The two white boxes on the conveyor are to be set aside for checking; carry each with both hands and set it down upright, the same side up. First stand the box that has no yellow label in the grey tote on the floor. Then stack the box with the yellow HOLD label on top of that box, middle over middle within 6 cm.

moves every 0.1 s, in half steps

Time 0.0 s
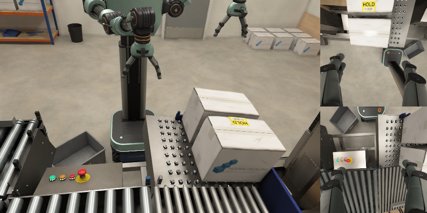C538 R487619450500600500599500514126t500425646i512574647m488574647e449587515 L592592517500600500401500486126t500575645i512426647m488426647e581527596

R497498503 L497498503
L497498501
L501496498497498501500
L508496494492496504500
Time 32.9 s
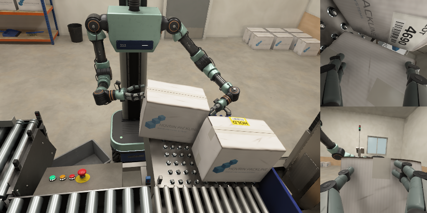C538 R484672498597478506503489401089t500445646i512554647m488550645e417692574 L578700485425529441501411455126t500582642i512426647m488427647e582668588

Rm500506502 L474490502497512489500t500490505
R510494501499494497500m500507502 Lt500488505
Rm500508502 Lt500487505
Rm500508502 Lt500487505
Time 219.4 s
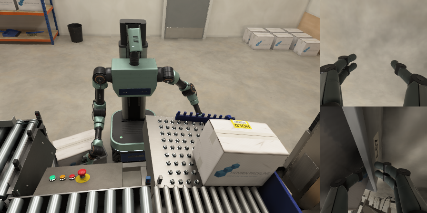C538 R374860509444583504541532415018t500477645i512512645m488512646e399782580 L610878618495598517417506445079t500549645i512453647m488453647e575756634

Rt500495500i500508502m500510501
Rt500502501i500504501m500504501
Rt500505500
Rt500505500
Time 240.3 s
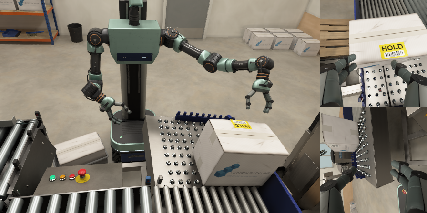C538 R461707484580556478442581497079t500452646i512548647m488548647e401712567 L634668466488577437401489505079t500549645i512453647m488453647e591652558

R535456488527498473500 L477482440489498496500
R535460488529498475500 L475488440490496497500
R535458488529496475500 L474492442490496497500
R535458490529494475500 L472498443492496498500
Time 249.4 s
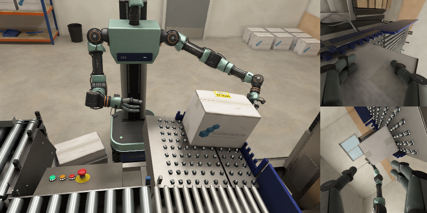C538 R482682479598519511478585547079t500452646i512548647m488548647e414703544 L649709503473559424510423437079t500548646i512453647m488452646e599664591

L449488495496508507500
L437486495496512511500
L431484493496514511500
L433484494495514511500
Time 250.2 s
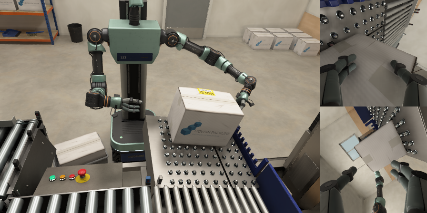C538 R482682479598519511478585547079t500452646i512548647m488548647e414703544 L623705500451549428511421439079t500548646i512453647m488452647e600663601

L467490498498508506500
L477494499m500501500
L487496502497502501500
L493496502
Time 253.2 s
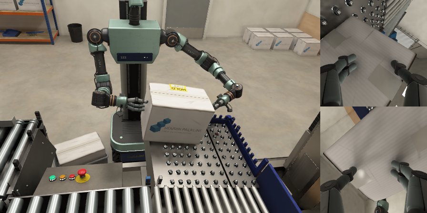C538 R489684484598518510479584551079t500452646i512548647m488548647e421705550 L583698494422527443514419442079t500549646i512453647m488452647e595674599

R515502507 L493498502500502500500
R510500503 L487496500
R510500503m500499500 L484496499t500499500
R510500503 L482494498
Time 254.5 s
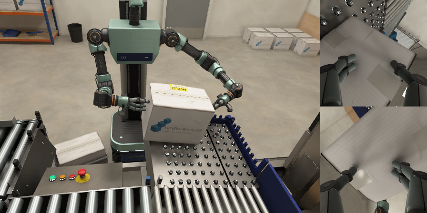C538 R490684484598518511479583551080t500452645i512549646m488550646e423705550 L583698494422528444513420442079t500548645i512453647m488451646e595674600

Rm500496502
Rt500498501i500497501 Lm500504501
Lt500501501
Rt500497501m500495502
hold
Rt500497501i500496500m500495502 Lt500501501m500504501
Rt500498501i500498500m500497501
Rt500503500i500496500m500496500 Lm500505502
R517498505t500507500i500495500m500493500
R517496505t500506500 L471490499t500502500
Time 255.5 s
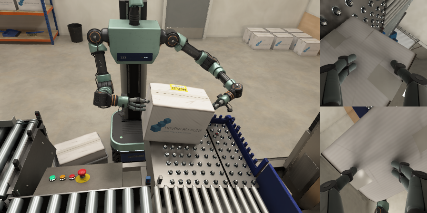C538 R490684484598518511479583551079t500453645i512548646m488550646e423705550 L583698494422528444513420442079t500548646i512453647m488452647e595674600

R517488505t500504501i500496501m500493501e520488504 L473482498m500505501e493502496
R518476503t500503501m500494501e520474504 L473470498e493488496
R517468505t500500501i500497501m500495501e520468504 L473460500e493482496
R517472507t500497501i500497500e520472502 L470464501t500505500m500509500e495486496
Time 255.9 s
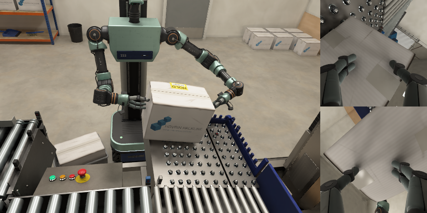C538 R490680484598518510479583551075t500457645i512549647m488550646e423701550 L583694494422528444513420442077t500545645i512453647m488449647e595670600

Rt500496501i500497500m500496501 L471478499t500506500
Ri500498500 Lt500507500m500510500
Rt500495500 Lt500507501m500510501
Rm500497500 Lt500507501m500511501
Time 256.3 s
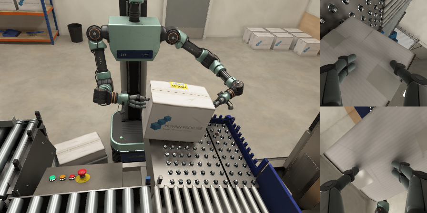C538 R490680484598518510480583551075t500457645i512548646m488550646e423700551 L583694494422529444513420442078t500546645i512453647m488450646e595669599

Rt500495501 Lt500508501m500511501
R517490505 L473484500m500511501
R517480505m500497501e519480500 L473472500m500511501e495494496
R518464503e519462500 L473456500t500507500e493478496
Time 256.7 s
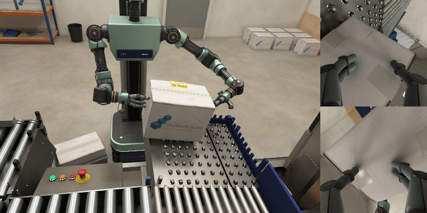C538 R490677484598518510480583551075t500457645i512548646m488550646e423699551 L583691494422529444512419442079t500548646i512453647m488451646e595668600

R515450505e520450498 L471440499m500511501e495464496
R515442505e520448496 L471434499t500507500e497460497
R517442505e522450496 L471432499e497460497
R517450505e521452498 L473442500t500507499e495466496
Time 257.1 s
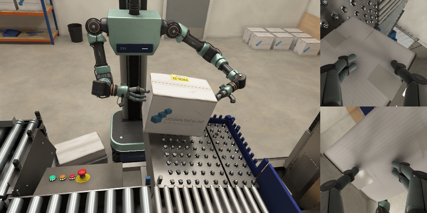C538 R490666484598517510480583551075t500457645i512548646m488550646e423690550 L582680494422529444512419442079t500549646i512453647m488452647e595657600

R517462505e520454502 L473454498e492474493
R517480505e520468504 L473470498e490490493
Rt500495501
hold
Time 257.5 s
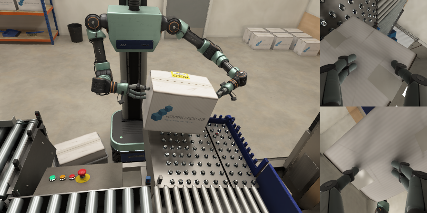C538 R490663484598517510480583551075t500457645i512548646m488550646e423684551 L583677494422529444512420442079t500549645i512453647m488452647e595652599

hold
hold
R509490505497502501500 L465484498
R499488504496506505500 L455480496498504506500t500506500
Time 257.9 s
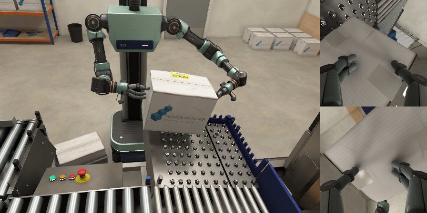C538 R489663483598518509480584551075t500457645i512548646m488550646e422684551 L582677494422529444512419442079t500549645i512453647m488453647e595652600

R485484502497510510500 L442476492498504508500
R471482499496516511500 L428472488498504508500
R464486495494518513500 L420468488498506506500
R460490494495518511500 L418464487499506504500
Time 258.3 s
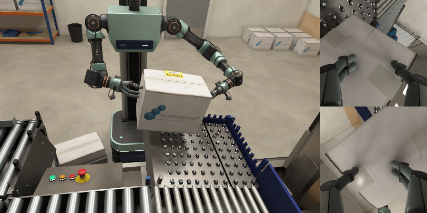C538 R480661482596526496479583551074t500457645i512547646m488550646e415686552 L572674492421528446511419442080t500549645i512453647m488452647e594654600

R460494494495516509500 L418466487499504502500t500506501
R460498494496514507500 L418468487500504500500
R468502496496512505500 L425472491
R475502499497508503500 L431474493499504502500m500510500
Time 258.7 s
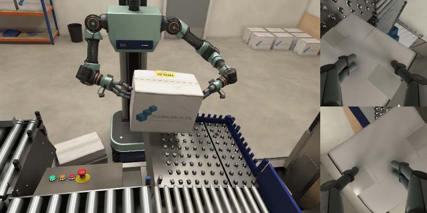C538 R468661479594530485481583552074t500457645i512547646m488550646e402687554 L562671489421530447508419442079t500549646i512453647m488452647e593656599

R487500500497504503500 L442478497499504502500t500506500
R497498501497502501500 L453482498
R507496504 L461486498t500505500
Lm500510501
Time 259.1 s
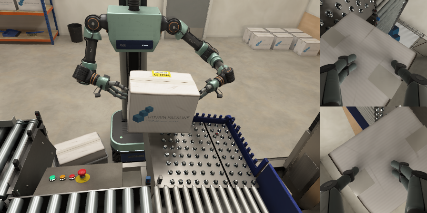C538 R465662478593531482482583552074t500457645i512547646m488550646e396687555 L558670489421531447507419442080t500549646i512453647m488452646e592657598

hold
hold
R505496504498500499500 L462484501
R491498501496502499500 L448480498499502502500
R467502498496506499500 L426478496500502500500
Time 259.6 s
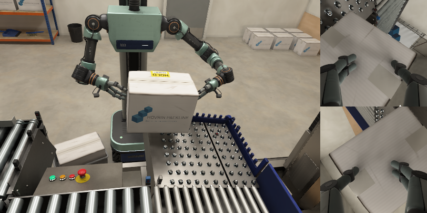C538 R463663478593531481483583552074t500458645i512547646m488550646e392686556 L556669489421531448506419442080t500549646i512453647m488452646e592658598

R447506496496508499500 L406476494501502498500t500504499
R436506497498508499500 L395478494501502498500
R434506498498506499500 L392478496501502498500m500511502
R437506501 L394482498500500500500t500504500
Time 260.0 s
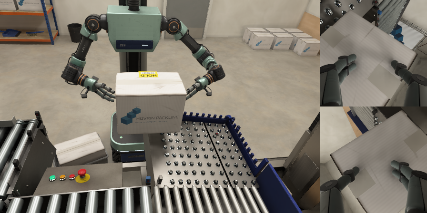C538 R447666476591531474486584553073t500458645i512547646m488551646e371680560 L540668487422535449502419441080t500549645i512453647m488452646e586665595

R438504504 L396486503499500502500
R437502508499498497500 L393490507499500502500
R438502512 L395494507t500505501m500513501
R441504515499496497500 L398496512499498504500
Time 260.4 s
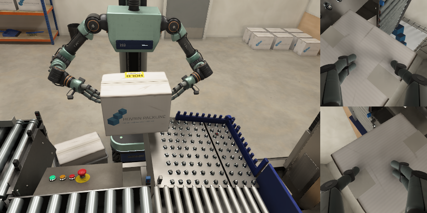C538 R429668476591531473487584553073t500459645i512547646m488551646e351667566 L523668488423537449501419441079t500548645i512453647m488451647e573676592

R442504519499494497500 L401500515m500513500
R444506525499492496500 L402504520500500506500m500514500
R446510527499490496500 L406508521500502508500
R458510529499490496500 L418508523500502508500
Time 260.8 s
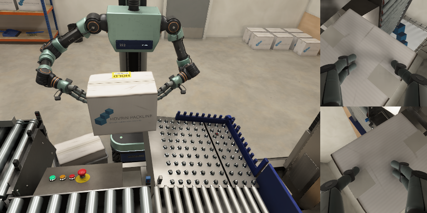C538 R412672478593529476488584553073t500459645i512547646m488551646e339653570 L506671492422537448501419441080t500549645i512453647m488452647e554687592

R470510528499492496500 L431508520500502508500
R487506527 L447506517
R499502523499494497500 L459504510t500503500
L471496506500500506500
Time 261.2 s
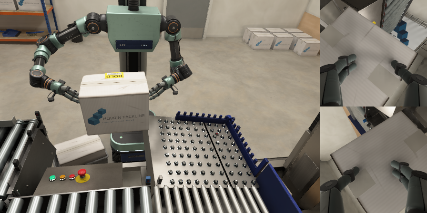C538 R404675482594528478488584553073t500459645i512547646m488551646e335646572 L497674495421536449502419441080t500549645i512453647m488452647e541691595

R521492513
hold
Lt500502501
R523488513 L483492501498500506500
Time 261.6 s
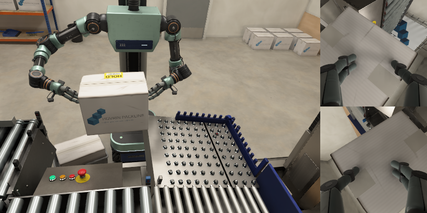C538 R403676482594527478488584553073t500459645i512547646m488551646e335646572 L497674496421535450502419441080t500549645i512453647m488452647e540691595

R514494517497496497500 L475498505
R503504524498496493500 L465506512500502508500
R486522538498496493500 L447524528500504508500
R476538549498494493500 L435542541499504510500m500513501
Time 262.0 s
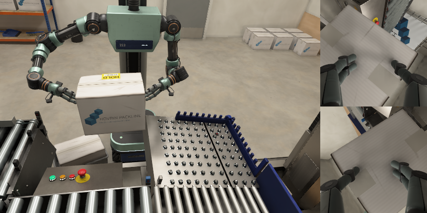C538 R397681486594525479489584553073t500459645i512547646m488552645e334644574 L491679500419533452502419441080t500550646i512453647m488453646e534692599

R478548558 L437552547499504510500t500501500
R486552558499494496500 L447558550501504511500
R497556558499496497500 L457562551501502511500
R501560559 L461568553499500510500
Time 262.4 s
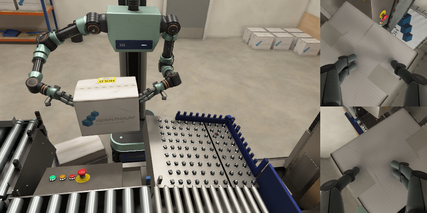C538 R390694497595525481489584552073t500459645i512547646m488552645e333644579 L483693511416530454503419442079t500549646i512453647m488452647e521692613

R503558558498500499500 L463566551
R504560556497500501500 L465566552500498508500
R506562556497502501500 L465568552500500508500
R504562554497502501500 L466566550500500508500
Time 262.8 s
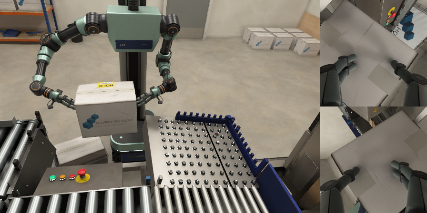C538 R385709508594527479487585552073t500459645i512547646m488552645e335648585 L479709522415528455504418443079t500549646i512453647m488452647e516688626

R505562552497504503500 L464568549501500509500m500514500
R501566551497506503500 L460572548501500511500
R497566549496506505500 L458570541499500510500
R496564545496508505500 L457570537499502510500t500501500m500514501
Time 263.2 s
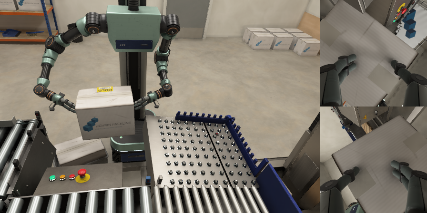C538 R380725517591531473486585551074t500459645i512547646m488552646e339654591 L474725533414525456505418443079t500549646i512453647m488452646e513685632

R498558539496508505500 L458564529501502511500
R499550531498508506500 L458556520501502511500
R504534522497506503500 L463538511501502511500t500502500m500515501
R510520514497504501500 L470520503500502508500
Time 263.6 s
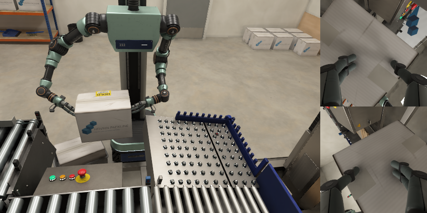C538 R375736522587536467484584551073t500459645i512547647m488552646e342658595 L469736538411521460506418443079t500548645i512453647m488451646e512686631

R518508510 L477506499
L480498496m500516501
hold
hold
hold
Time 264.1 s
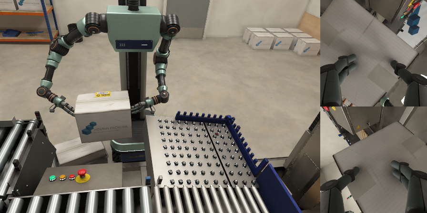C538 R375737523587537466485584551073t500459645i512547646m488552646e343659596 L468738538411521460506418443079t500548645i512453647m488451646e512686630

R525502501e505514504 L483502495t500503500m500516501e480506496
R525516501e505530504 L483516495e480522496
R523532501e505546504 L483532495m500517501e483536495
R522544503e510556503 L481544494e483544493
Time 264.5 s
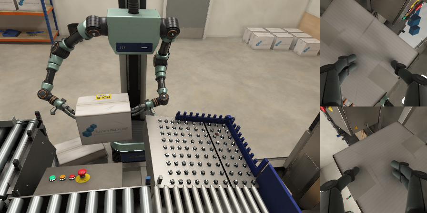C538 R375743523587537466484584551073t500459645i512547647m488552646e343664596 L468744538411521461506418443079t500549645i512453647m488452646e512691629

R522544503e510556503 L482544492e483544493
R525540501e508552502 L483540493500496506500e483542493
R525536501e505548504 L483534493e483540495
R525532501e503544505 L483530495e482538497
